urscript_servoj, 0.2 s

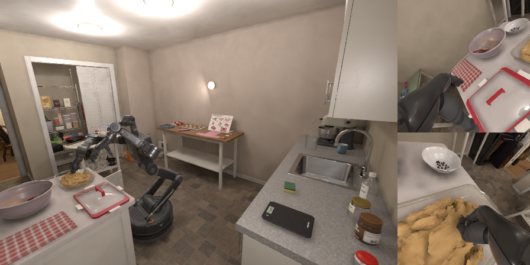R joints 108 29 -95 94 -108 88 -61, 583 -106 52, -1 33 -95, 64 -73 -26, 0, tips 35 67 102, 21 42 64, 6 41 65, -10 38 59, -22 38 54. L joints 142 71 -87 96 92 -98 26, 459 400 319, 0 0 -100, -100 0 0, 96, tips 15 12 123, 21 -106 124, 4 -106 125, -13 -107 122, -28 -104 102. Torso joints 172. Base. Camera 710 1639 763, -65 -71 -25, -73 68 -2
servoj([1.8908, 0.5118, -1.6660, 1.6364, -1.8821, 1.5332, -1.0649]) # right
rq_move(255) # right
set_thumb([0.035, 0.067, 0.102]) # right
set_index([0.021, 0.042, 0.064]) # right
set_middle([0.006, 0.041, 0.065]) # right
set_ring([-0.010, 0.038, 0.059]) # right
set_little([-0.022, 0.038, 0.054]) # right
servoj([2.4837, 1.2370, -1.5159, 1.6805, 1.6144, -1.7036, 0.4477]) # left
rq_move(0) # left
set_thumb([0.015, 0.012, 0.123]) # left
set_index([0.021, -0.106, 0.124]) # left
set_middle([0.004, -0.106, 0.125]) # left
set_ring([-0.013, -0.107, 0.122]) # left
set_little([-0.028, -0.104, 0.102]) # left
set_torso([0.172])
set_base([0.000, 0.000, 0.0000])

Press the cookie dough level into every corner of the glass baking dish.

servoj([1.8891, 0.5096, -1.6654, 1.6329, -1.8792, 1.5327, -1.0662]) # right
set_thumb([0.034, 0.067, 0.101]) # right
set_index([0.021, 0.042, 0.063]) # right
set_middle([0.006, 0.040, 0.065]) # right
servoj([2.4814, 1.2390, -1.5170, 1.6820, 1.6140, -1.7015, 0.4475]) # left
set_base([0.000, 0.000, 0.0006])
